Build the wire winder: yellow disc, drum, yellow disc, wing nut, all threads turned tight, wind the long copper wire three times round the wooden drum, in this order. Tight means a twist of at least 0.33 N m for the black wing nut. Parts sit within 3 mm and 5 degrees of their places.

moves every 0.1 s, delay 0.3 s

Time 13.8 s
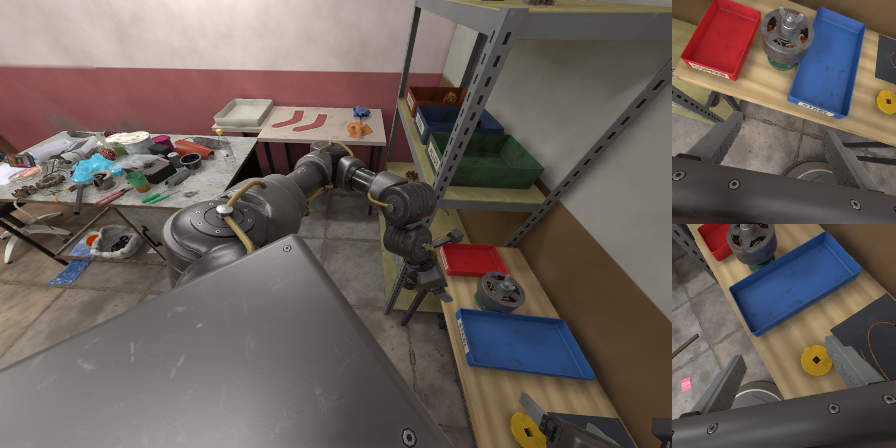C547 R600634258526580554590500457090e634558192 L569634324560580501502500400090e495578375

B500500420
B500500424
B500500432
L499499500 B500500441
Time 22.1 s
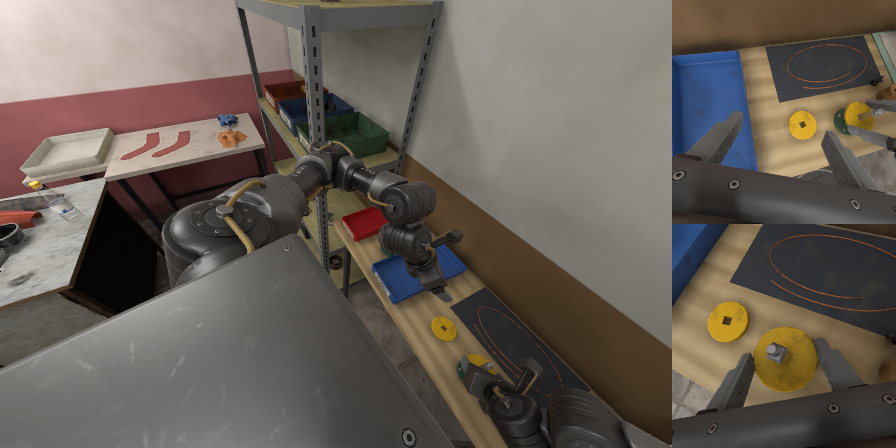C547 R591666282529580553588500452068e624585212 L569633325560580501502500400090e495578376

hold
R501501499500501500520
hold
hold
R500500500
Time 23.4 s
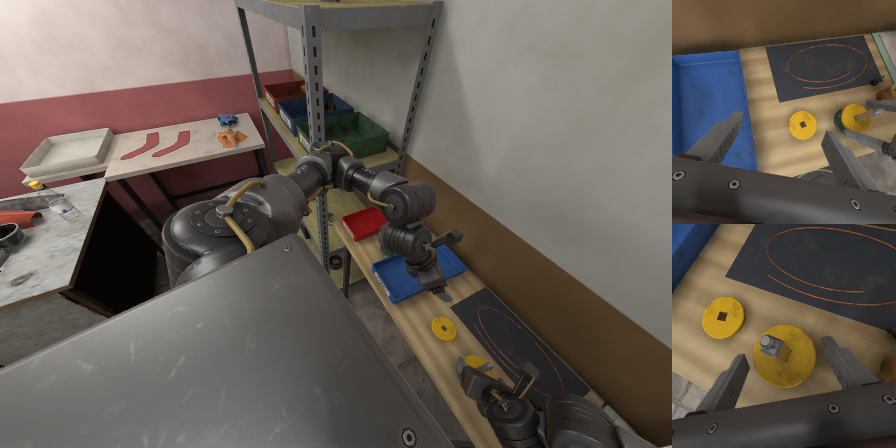C547 R590666280529580552587500451076e624586211 L569633324560580501502500400090e495578376

R530485454493521504500e507446520
R543492458492522505500e515453491
R549499464493521506500e520472463
R543506478495516505500e516490460
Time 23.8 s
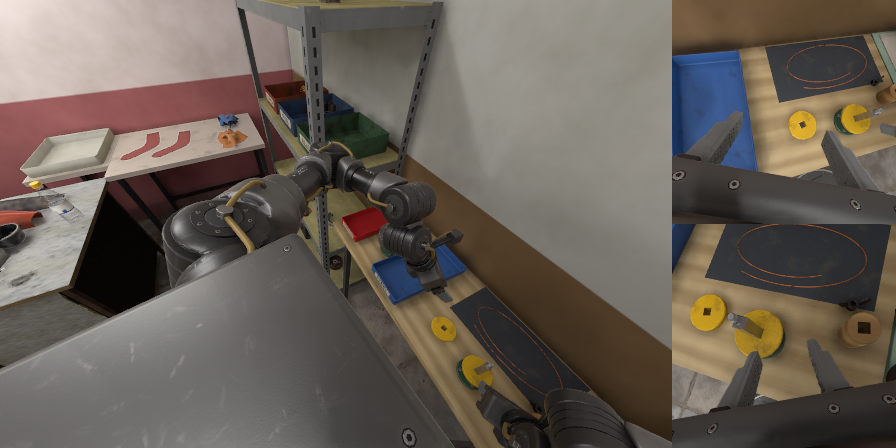C547 R593659265533584543578501437052e625579217 L569634324560580501502500400090e495579376

R531511491497510503500
R516509501499504502500
hold
R500500501500500500500
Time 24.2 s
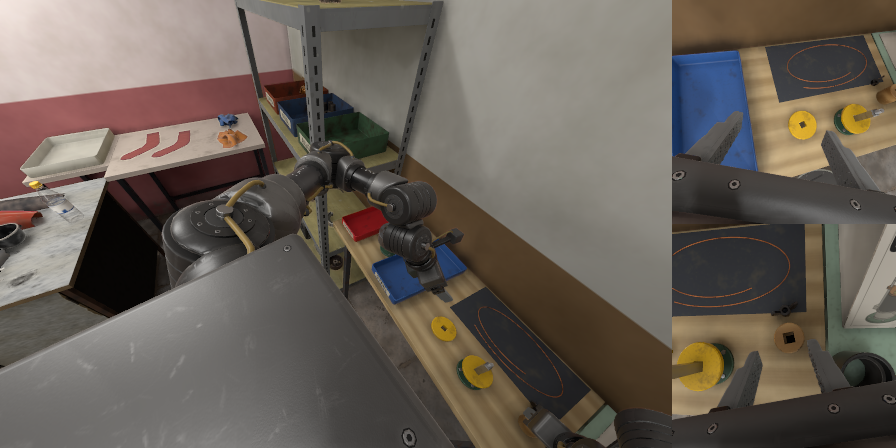C547 R611660254536590526559500419052e631566206 L569633325560580502502500400090e495578376

hold
hold
hold
R501507501
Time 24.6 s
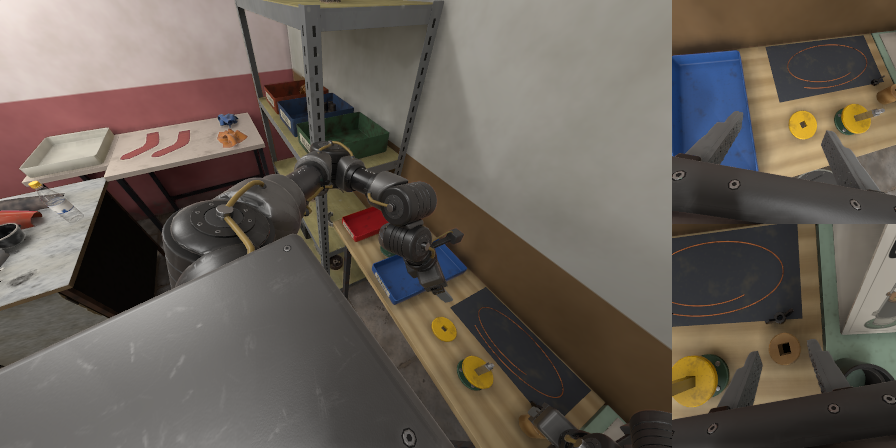C547 R613661254536590525558500418052e632567203 L569633324560580501502500400090e495578375

R502514502
R503521502
R504522502
R504520501
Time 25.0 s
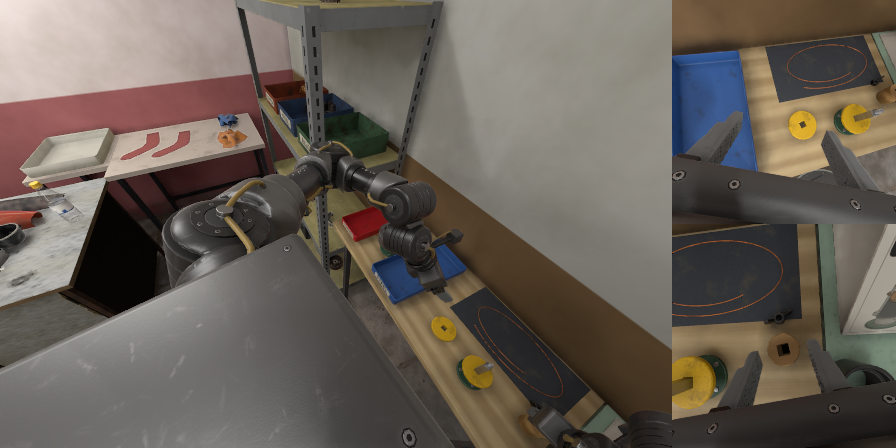C547 R613662254536590525558500418052e632568204 L569633324560580501502500400090e495578376

R503514501500500500500
R501507501
hold
hold
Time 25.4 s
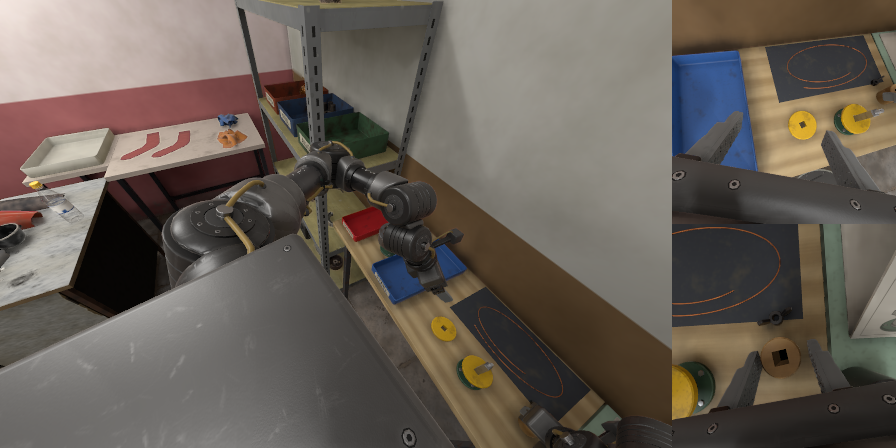C547 R615671255536590525558500418052e631575202 L569633325560580501502500400090e495578376

R500500500500500500460
R500500500500500500460
R500500500500500500460
R499500500500500500460
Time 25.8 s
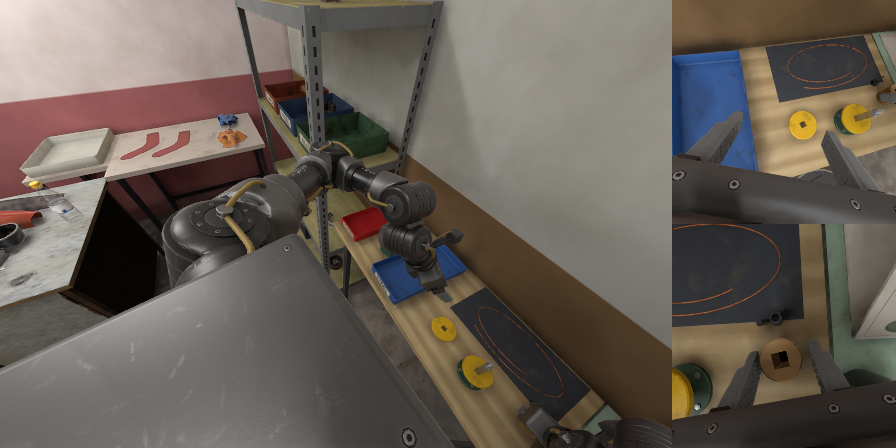C547 R615672255536590525558500418052e631576201 L569633324560580501502500400090e495578376

R500500500500500500490
R500500500500500500490
R500500499500500500490
hold
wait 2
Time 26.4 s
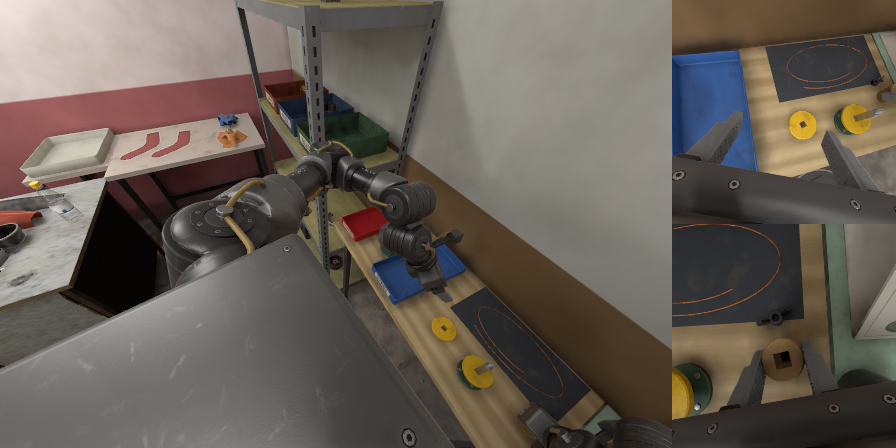C547 R615672255536590525558500418040e631576201 L569633324560580501502500400090e495578376

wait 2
R500490501 L503507495
R498478502500501500500 L506516489500499501500
R494463507500503500500e500470524 L510528481500497502500
R490453512500504500500e495459537 L513537477500494502500
R484450519499505500500e488445554 L514544475500493502500
R478452525499507500500e477437566 L515547477500493503500
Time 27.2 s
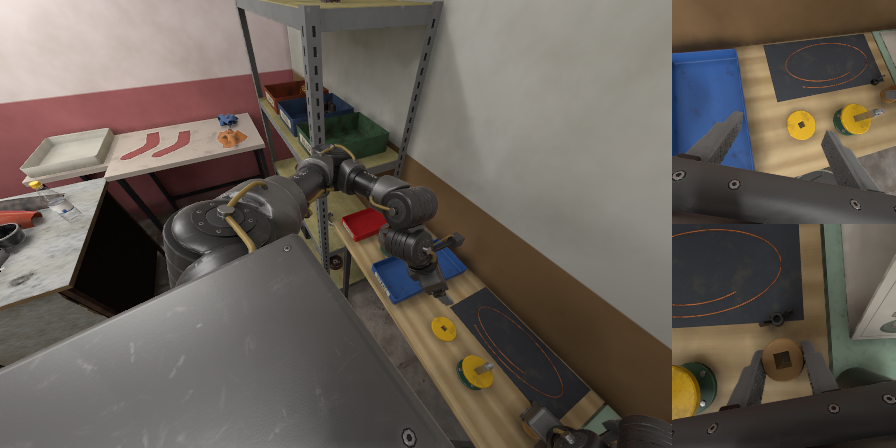C547 R615668255536590525557500418040e631573202 L570636323560580502503500400090e497581374

R473457530499508499500e465436570 L514547481500493503500
R469461533500507500500e458443563 L513545485500494502500
R467470535500506500500e453450556 L509537491500496501500
R467478535500505500500e454465547 L506526496
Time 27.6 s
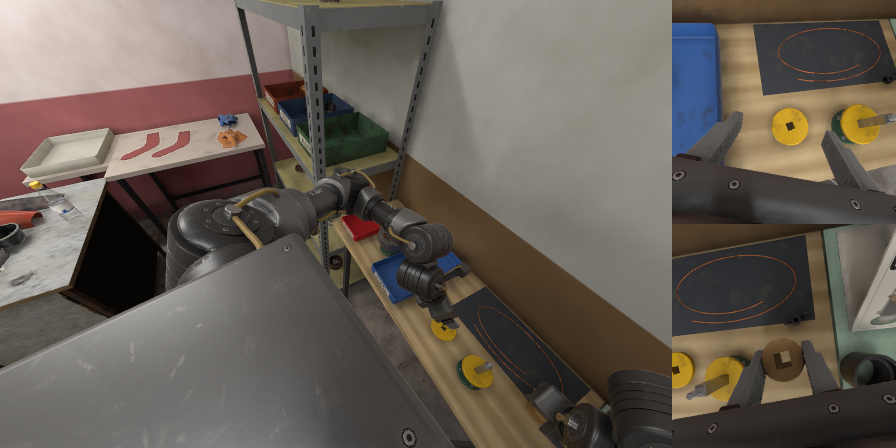C547 R608649262537590523552500414040e626553221 L576653313556582506511500401090e508593365

R473491528499504500500 L503513499500499500500
R482501519
R493504509
R499502503501500500500
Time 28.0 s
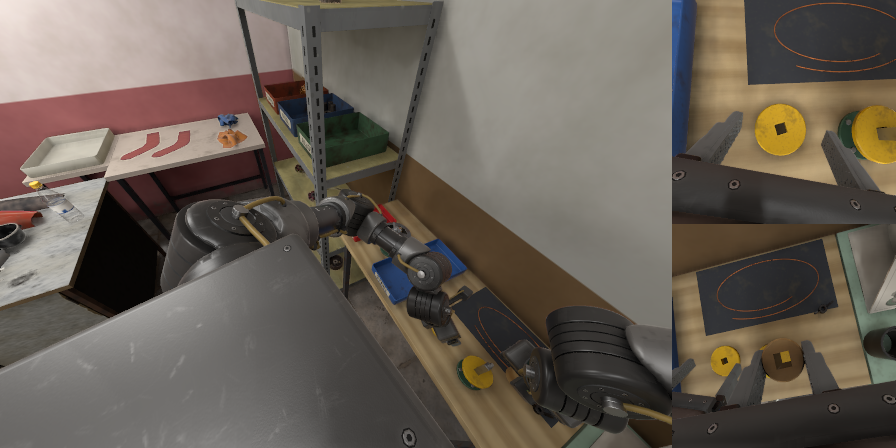C547 R596637276540590519544500410040e609534244 L581668309554584510517501401090e509603358

hold
R499500499
hold
hold
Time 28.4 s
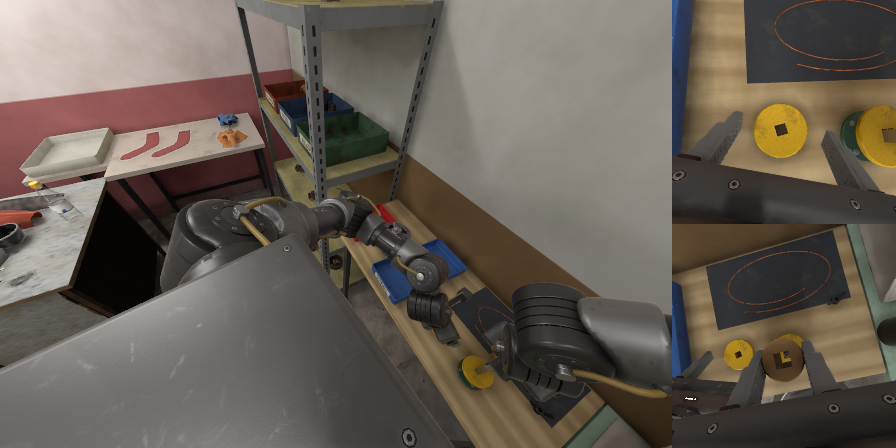C547 R591637281540590518542500409040e604534249 L581669309554584510518500402090e509604357

R501508500500501500500 L502508501
R501516500 L504516502
R501521500 L504520502
R501522500 L504517502499500500460
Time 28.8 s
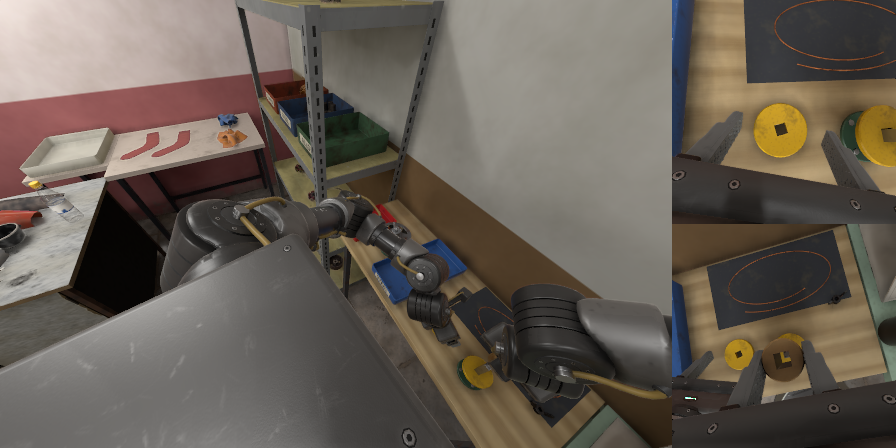C547 R591637281540590518542500409040e604534249 L581669309554584510518500402090e509604357

R500519500 L503510501499500500460
R500515500 L501504500500500500460
R499515500 L500500498500500499460
R501519499 L499500499500500500490
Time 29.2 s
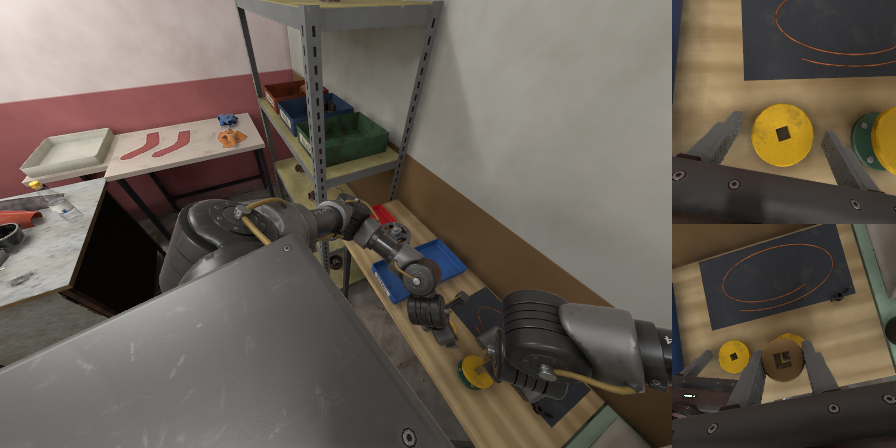C547 R592645281540590518541500409040e604541250 L582676309554584510518500402090e507606357

R501525499 L500501500500500500490
R501527499 L501500500500500500490
R501523499e503527497 L500500500
R501515499e506521495
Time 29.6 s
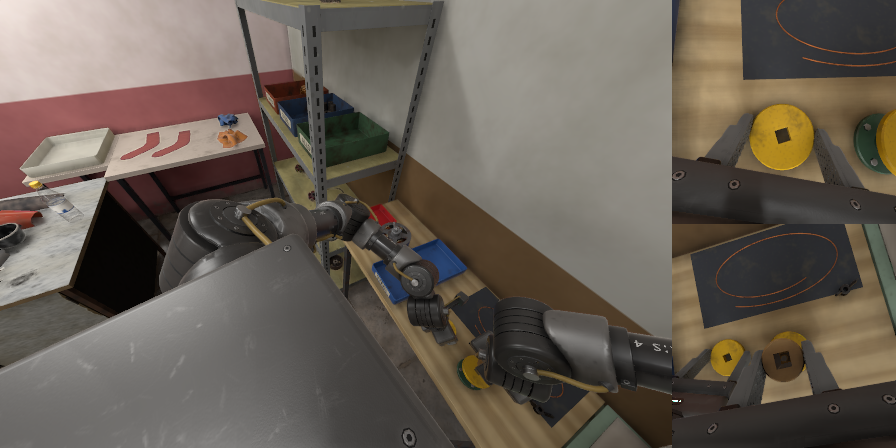C547 R592652281540590518541500409040e604547251 L583677310554584510518500402069e507606357

R501507499
hold
hold
hold
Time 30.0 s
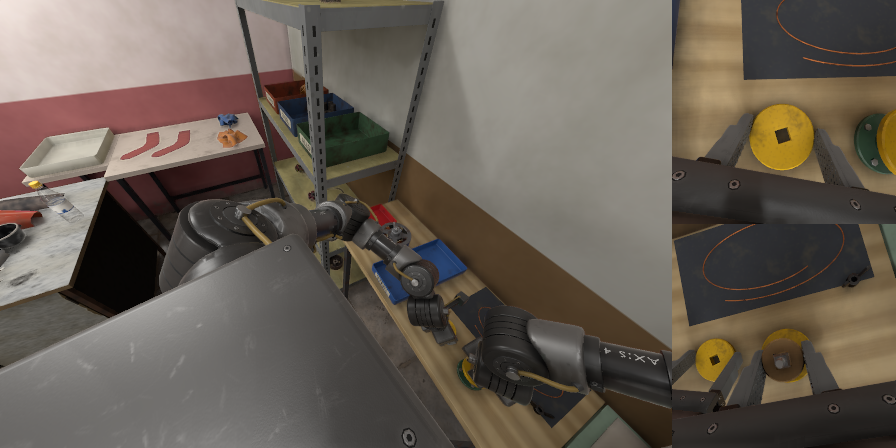C547 R591661281540590518541500409040e605557250 L583677310554584510518500402069e507606356

hold
hold
hold
L501500499
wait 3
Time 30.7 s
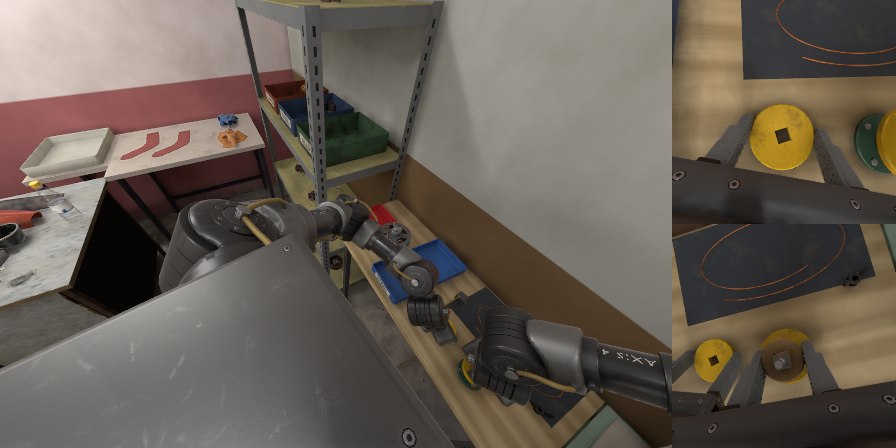C547 R592661281540590518541500409040e605558250 L583677310554584510518500402069e507606357

R501501499500500500519
hold
hold
hold
R499498500
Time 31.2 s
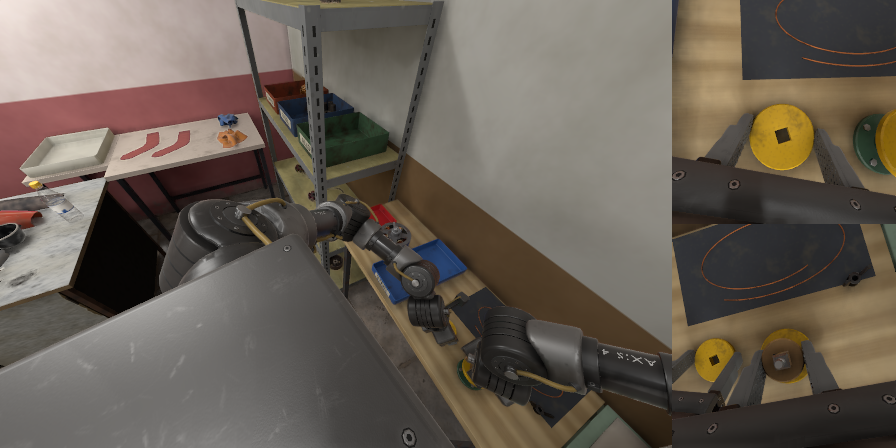C547 R592661281540590518541500409040e605558250 L583677309554584510518500402069e507606356

R498490499500498500500
R498480499499495501478 L500499500
R500469498498488503500 L500490499
R503461498497480504500 L501478498500501500500
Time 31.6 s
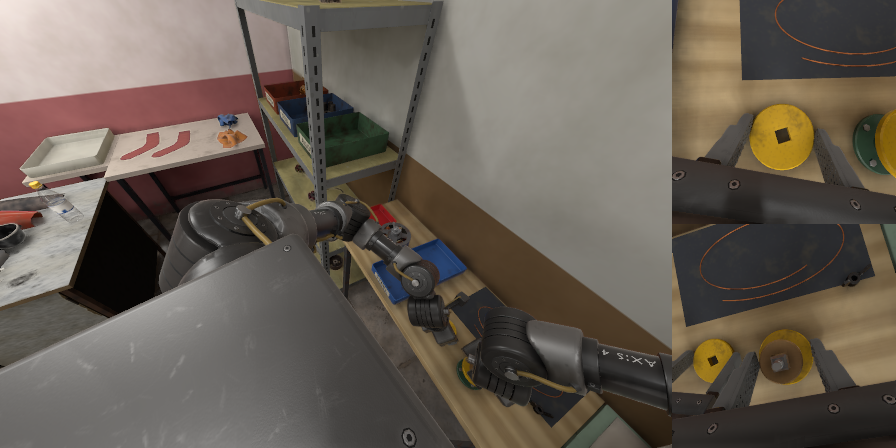C547 R592661281540590518541500409059e605558250 L583677309554584510518500402069e507606356

R507459495497474505500 L502462494500503500500
R510463493496471506500 L504451489500504500500
R515471490495469506500 L507446481500506500500e542463496
R520480488495468505500 L509447474500507500500e554445493
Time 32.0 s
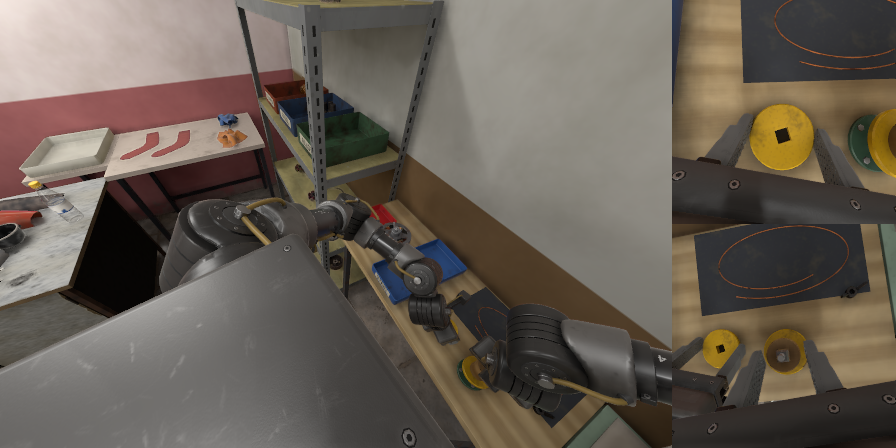C547 R592650280534591522555499417038e611548244 L583673309554584509518500402069e508605356

R523493487494469504500 L512453466501507501500e562434486
R525503486494469503500 L513460459501507501500e561432475
R523511486493469502500 L514475454500507501500e553440466
R521515487493468501500 L514490453500506501500e545453462
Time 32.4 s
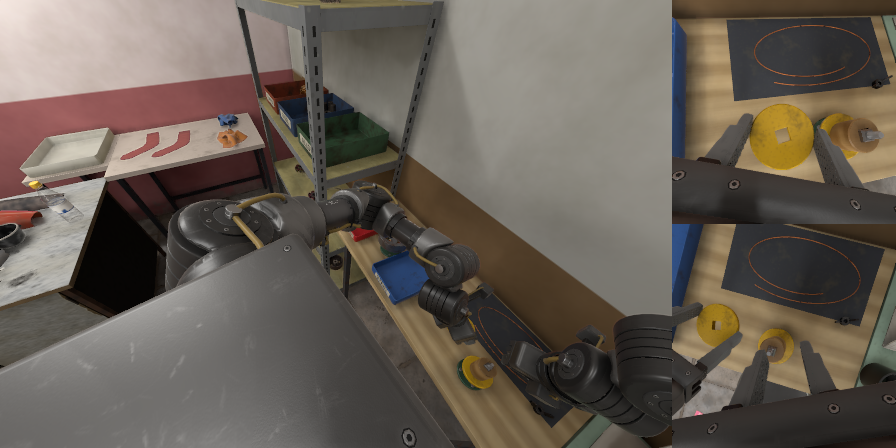C547 R597638277517595526584500446037e624537225 L585653302555583505510499400069e522592356

R519518489493468501500 L510506466500504501500e528478470
R519519490493469500500 L505514483500503500500e511497485
R519522490493469499500e502515499 L501513495
R518523491493468498500e501517503
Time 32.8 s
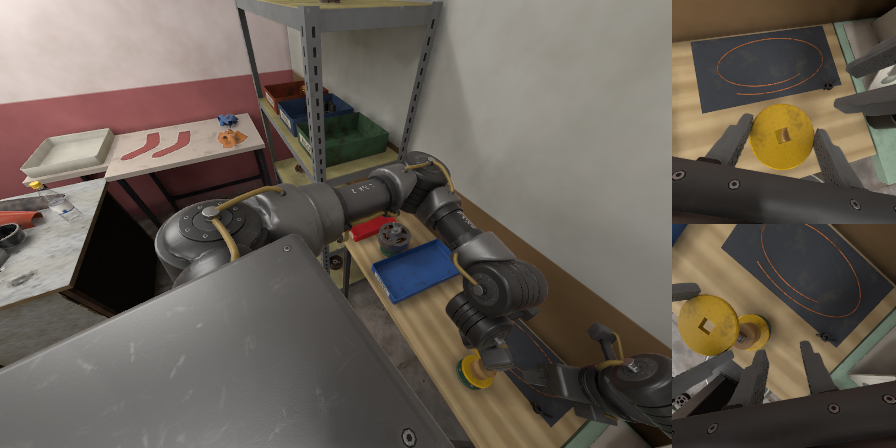C547 R606641272503598521599500487037e629539212 L590642285555584500501500400069e543568344

R518526490493469498500e500517506
R518528489494469497500e498520509
R518533489494470496500e499527509
R517534490495472496500e498530507
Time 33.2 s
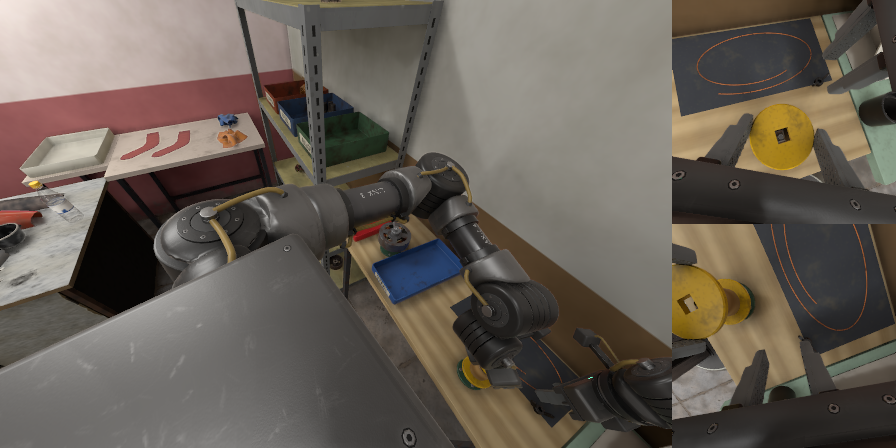C547 R614649267496599512595500530037e630544211 L592646280555584499498500400069e546568340

R513530493496479497500e497524506
R508523496498487498500
R503512498499493498500
hold
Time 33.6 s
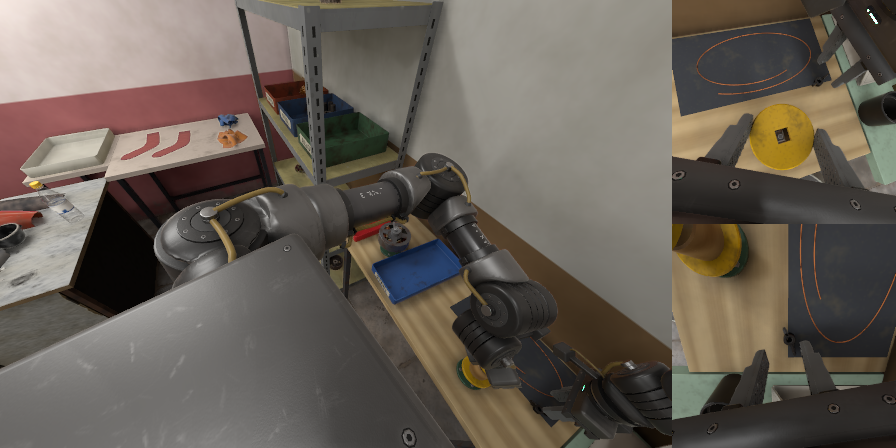C547 R622663263498600502575500566037e629554214 L592646281555584499498500400069e546568340

R500499500
hold
hold
R501510501501501500500e500512499 L500506500
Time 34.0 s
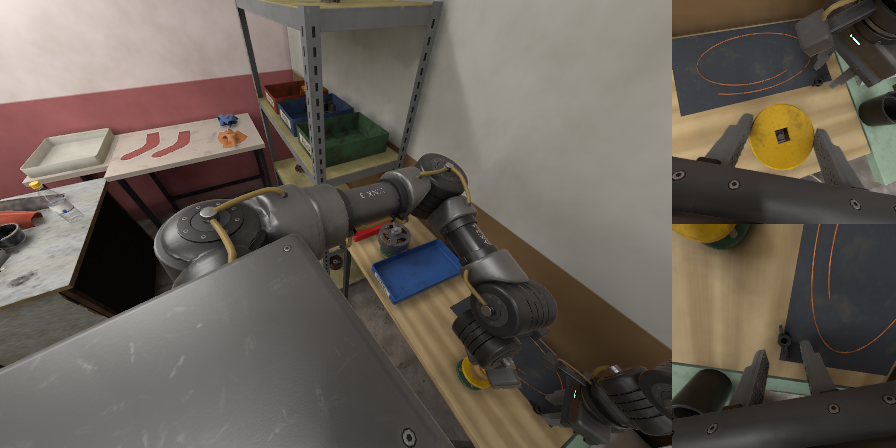C547 R624669262500600499566500575037e629559216 L592646281555584499498500400069e546568340

R501520501501502500500e499523498 L500512500
R500525500e498527498 L500515500
R500521501500500500463 L500514500
R500512501 L499512500
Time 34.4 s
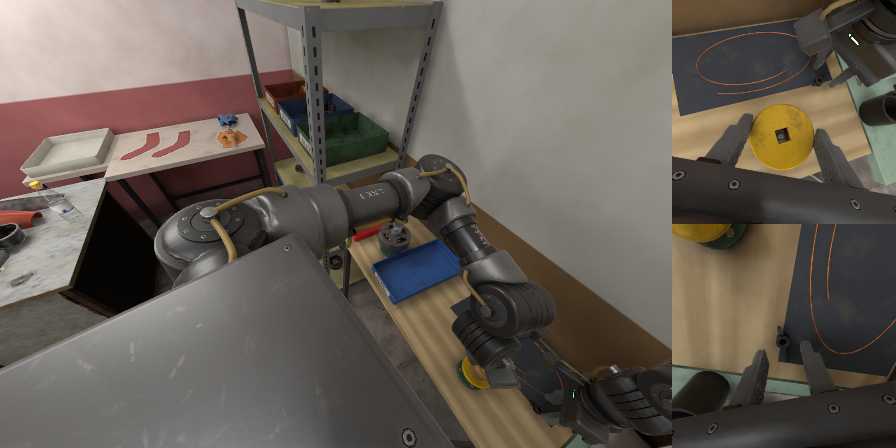C547 R624671262500600500567500575037e629560216 L592648281555584499498500400069e546569340

R499504500500500500500 L499509500
L500505500
L501502500
R501500500
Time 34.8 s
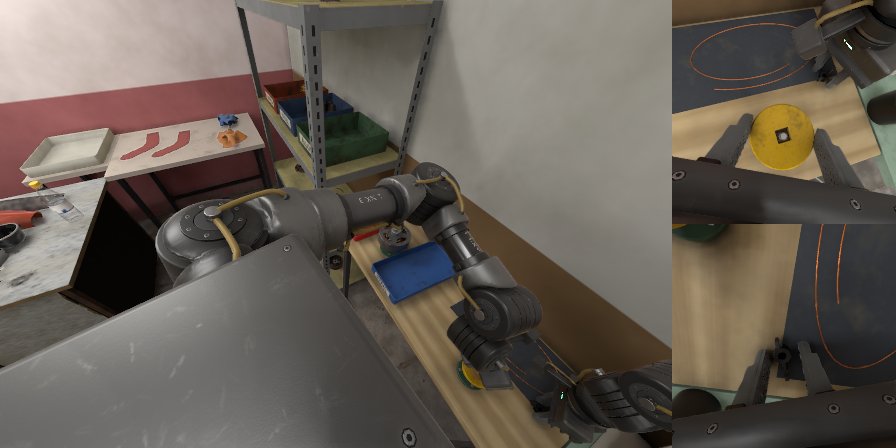C547 R624678262500600500567500574026e628568216 L592653281555584499498500400069e545573340

hold
hold
hold
hold
R500491500500501500500 L500501499500500500520
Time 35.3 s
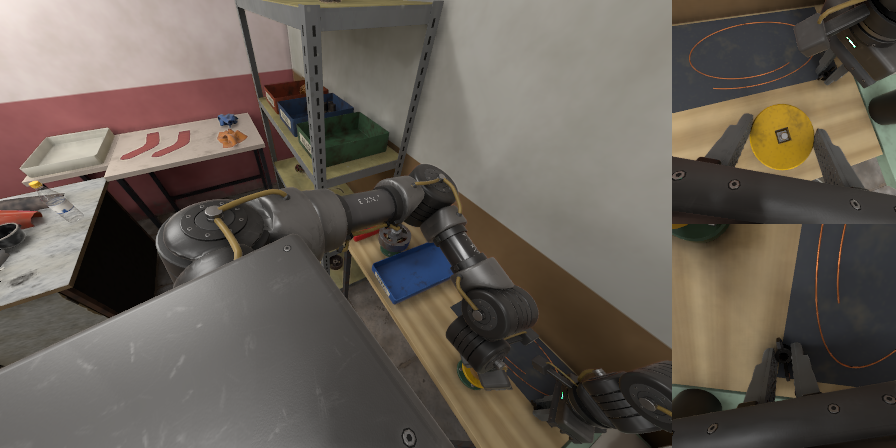C547 R624678262500600500567500574018e628568216 L592653281555584499498500400069e545575341

R498481501500503500500
R494468504500509500500
R488460506500515500500 L500498500
R481455510500521500500 L497490502
R474456513499525500500 L494481505500499500500
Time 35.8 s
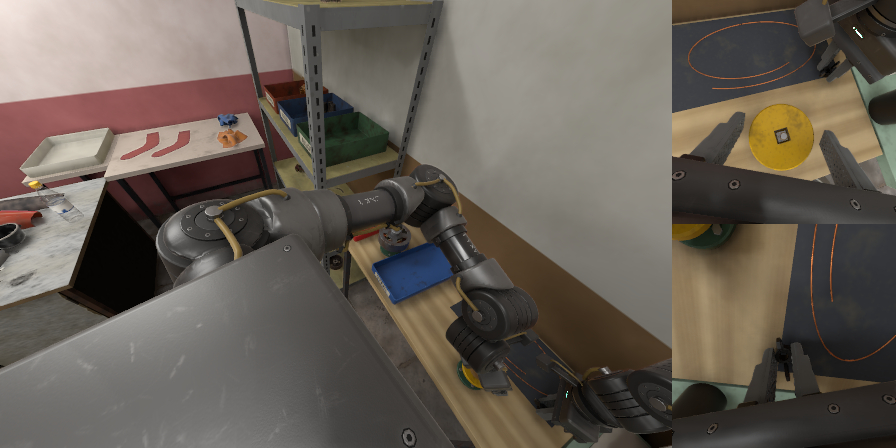C547 R623671263500600500571500570018e628563215 L592654280555584499498500400089e544575340

R469460516499528501500 L489473517500498500500
R466464519500529501500 L485470530500497500500
R463470521500529500500 L483473543500495499500
R460475522500528500500 L482478550500494499500
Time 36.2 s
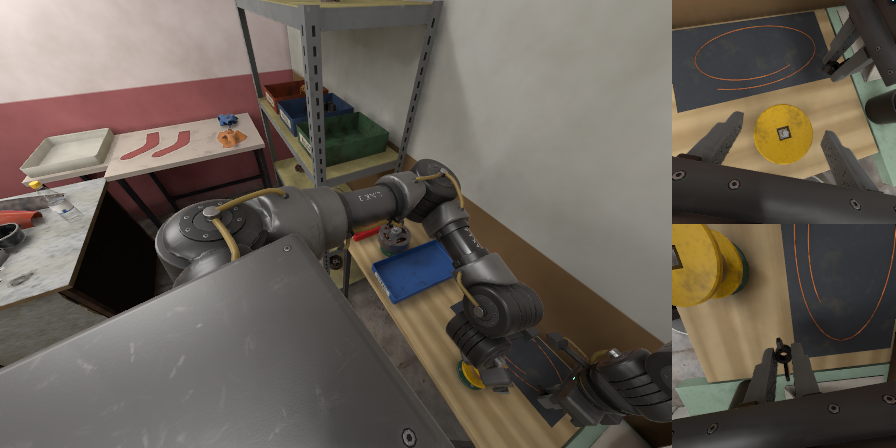C547 R615655267500600500588500548018e629556216 L590649282555584499499500400089e545572341

R458485523500525500500e484491531 L482483554500493499500
R461496521500521500500e481490533 L482486555500492499500
R472507515499514500500e484500527 L483489556500492499500
R485513507500508501500e492508513 L483491556500492499500
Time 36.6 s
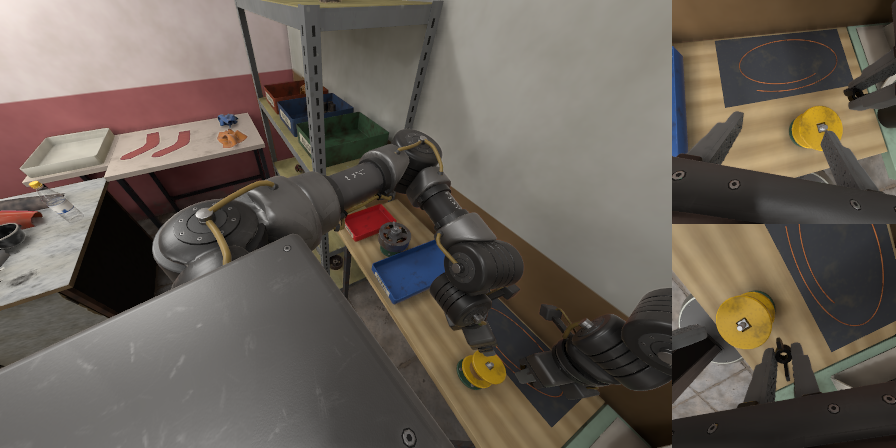C547 R600644275500600501599500510018e625551224 L583638299556583503506500400089e537563353

R496511502 L484492556501492499500
L484493556501492499500
R501501499500500500500 L484494556501492499500e445497525
L483495557500493499500e443495521
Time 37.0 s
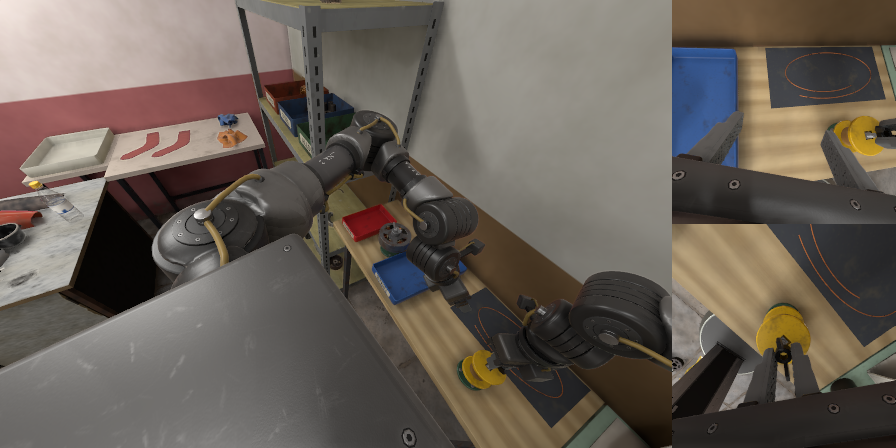C547 R591647280500600500600500493018e620551233 L577635321556582509517499401089e518560369

L483495556500494499500e444498515
R500499501 L485496552500495499500e448500511
L488497540500496500500
L492499528
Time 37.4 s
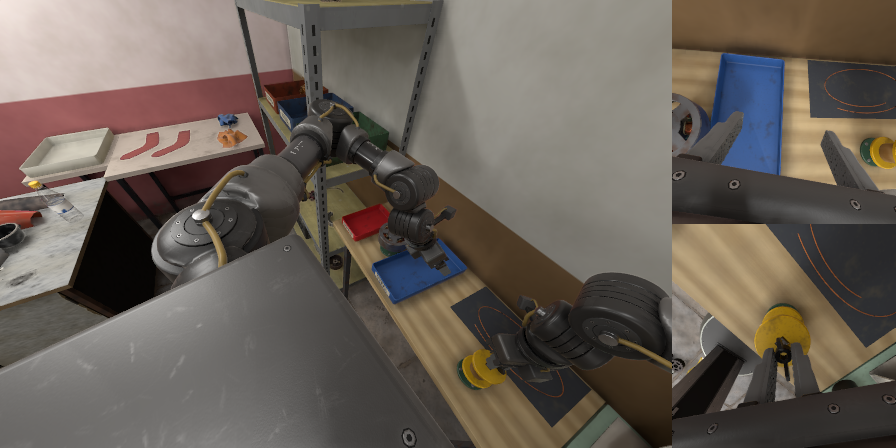C547 R591646280500600500600500492018e619551234 L570631345556581515527500404089e495556379

L497499513501499500500
hold
L500500500
hold
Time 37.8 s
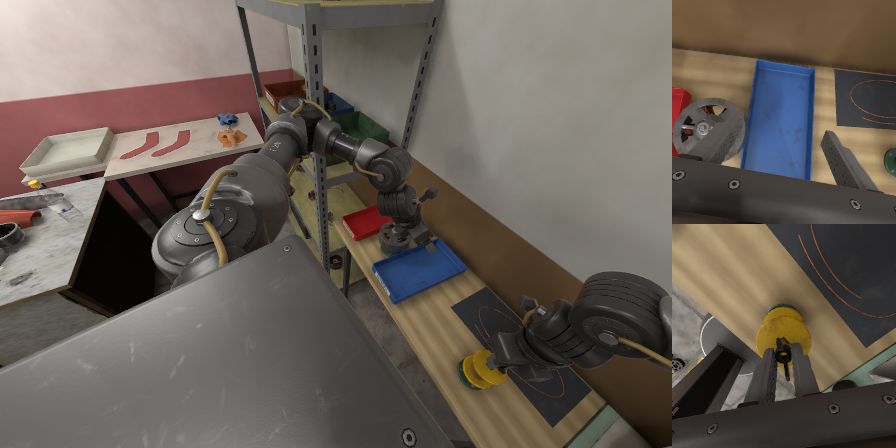C547 R591646280500600500600500492018e620551234 L565630360556581518531499405089e479557383

hold
hold
R499503499
R499507499
R499509499
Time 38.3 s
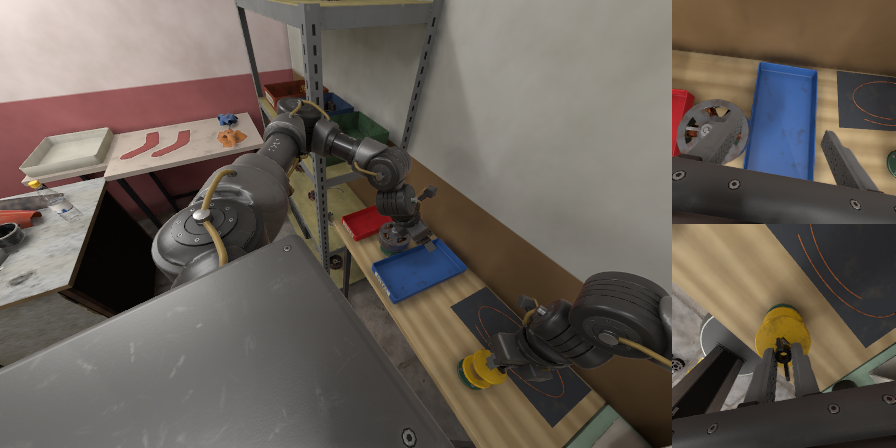C547 R591646280500600500600500492018e619551234 L565630360556581519531500405089e478557383

R500508500
R500508500
R500507500500502500500
R500504500500509500500
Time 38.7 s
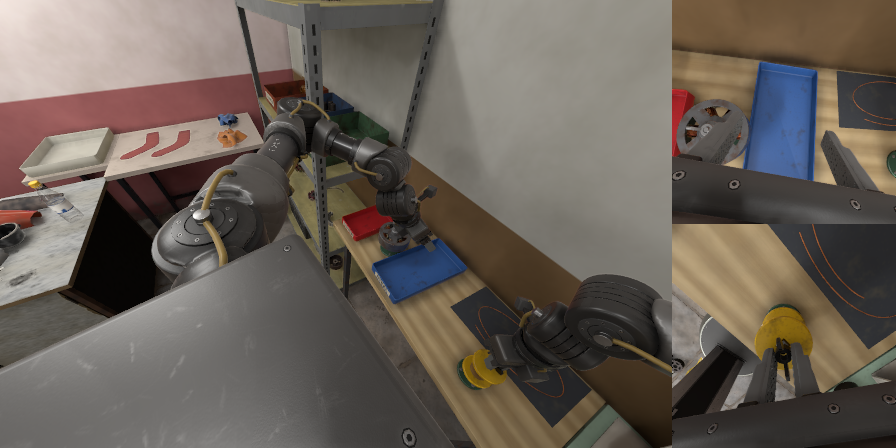C547 R590648280500600500600500493018e619553234 L565630360556581519531500405089e478557383

R501501500500517499500
R501501500500526499500
R501501500500532500500
R501501500500535500500
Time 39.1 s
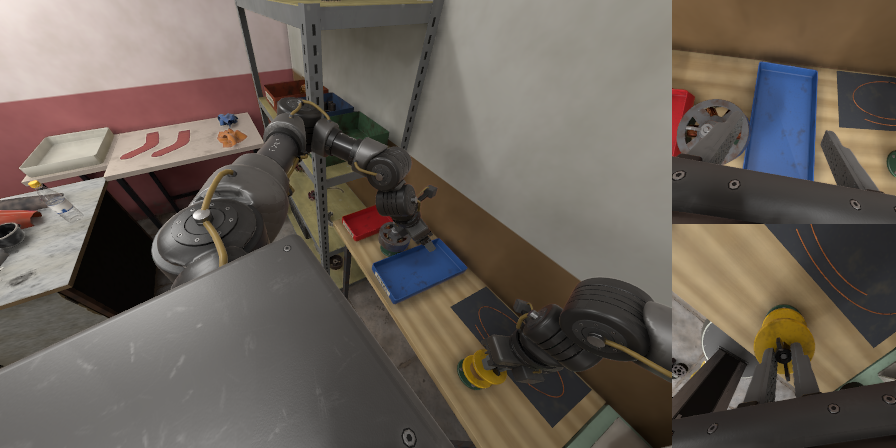C547 R590651280500600500599500485018e619555234 L565630360556581519531500405089e478557383

R501501500500535500500e500498499
R501501500500530500500e499491501
R501501499500524500500
R501501499500514500500
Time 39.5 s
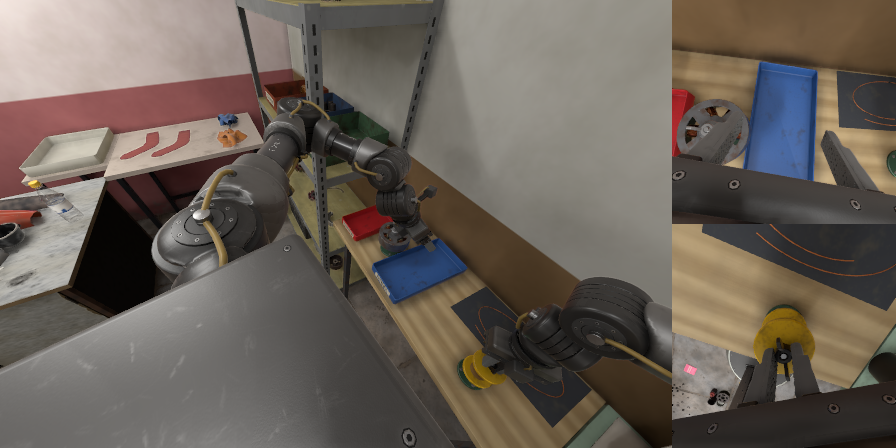C547 R590651280500600500584500445018e620557233 L565630360556581519531500405089e478557383

hold
hold
hold
hold
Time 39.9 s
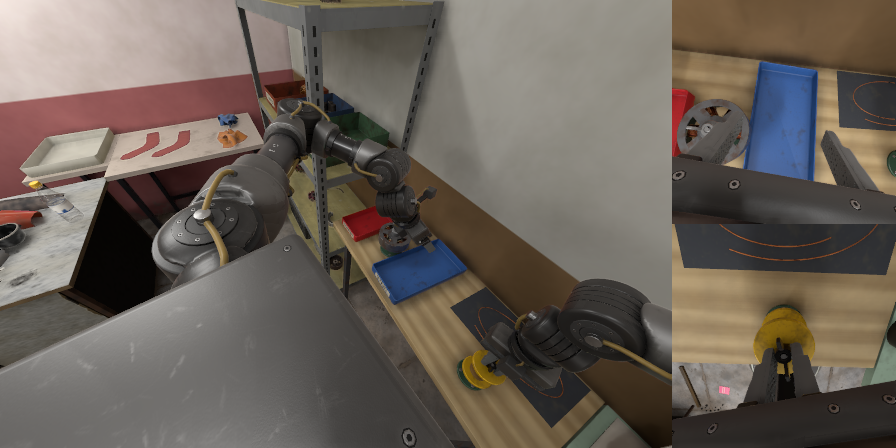C547 R590652280500600500565500424018e619556234 L565631360556581519531500405089e478557382

R501501499500500500538
hold
hold
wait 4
R501500500
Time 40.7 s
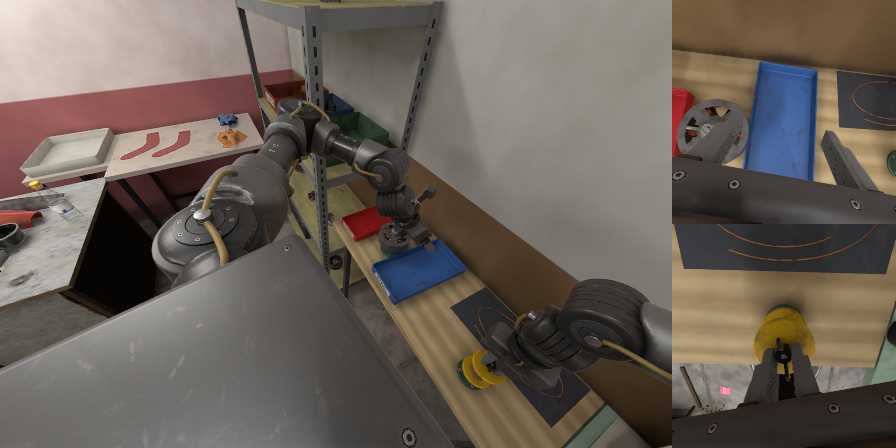C547 R590652280500600500565500424018e619557234 L565631360556581519531500405089e478557383

hold
hold
R499498501
R497496504
